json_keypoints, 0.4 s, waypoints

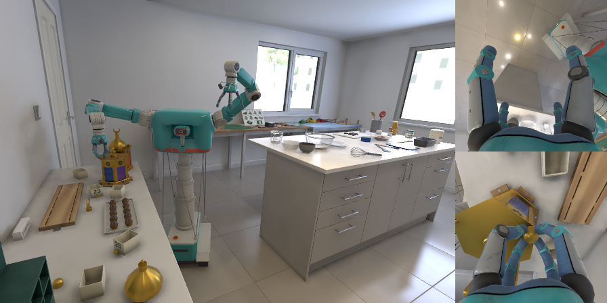R 438 -411 177, 0 0 -100, -22 -98 0, 19, tips 0 -17 123, 16 0 123, 0 16 123, -16 0 123. L 377 319 483, 0 0 -100, 0 -100 0, 126, tips 0 73 123, 73 0 123, 0 -73 123, -73 0 123. Base. Camera 1714 241 577, -96 5 -27, 4 100 4
{"right": {"points": [438.0, -411.4, 297.3, 442.7, -391.9, 177.4, 434.1, -430.3, 177.3], "thumb": [0.0, -17.0, 122.9], "index": [16.5, 0.0, 122.8], "middle": [0.0, 15.7, 123.3], "ring": [-16.4, 0.0, 122.7]}, "left": {"points": [377.2, 319.0, 603.3, 377.4, 245.6, 483.6, 377.0, 391.7, 483.1], "thumb": [0.0, 72.7, 123.1], "index": [72.8, 0.0, 123.1], "middle": [0.0, -72.8, 123.1], "ring": [-72.8, 0.0, 123.1]}, "base": [0.0, 0.0, 0.000]}

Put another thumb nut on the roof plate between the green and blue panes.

{"right": {"points": [438.0, -411.0, 295.9, 444.5, -400.4, 175.9, 431.8, -421.3, 175.9], "thumb": [0.0, -8.1, 118.8], "index": [3.5, -2.0, 116.8], "middle": [-1.0, 1.8, 116.3], "ring": [-3.4, -2.0, 116.8]}, "left": {"points": [377.6, 318.9, 603.3, 377.7, 245.5, 483.5, 377.3, 391.6, 483.1]}}
